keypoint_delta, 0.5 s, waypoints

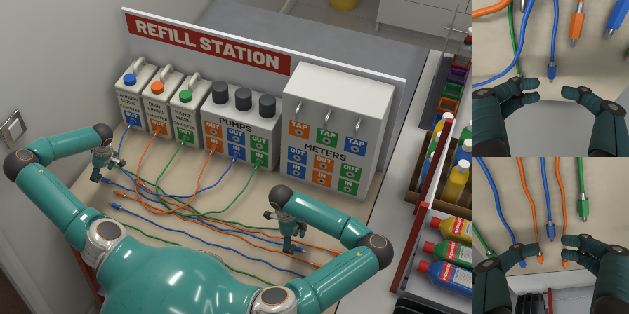R 133 1569 955, 22 97 -4, 41 -6 91, 29, tips 0 -24 129, 12 23 131, -12 22 130. L -508 1566 1246, -19 97 14, -42 5 -91, 29, tips 0 24 129, 12 -23 130, -12 -23 130. Base. Camera 1623, -3 77 64, 100 3 0

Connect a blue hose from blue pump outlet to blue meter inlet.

R500510502502500504498500496t500503499i500497498m500498499 L502512500502500504498500496t500497499i500503499m500503500 B500500500
